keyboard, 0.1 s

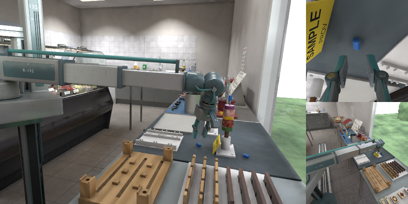R 199 290 798, -6 94 34, -98 0 -18, 30. Base. Camera 1167, 1 20 98, 100 -3 0

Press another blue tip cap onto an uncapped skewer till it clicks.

-
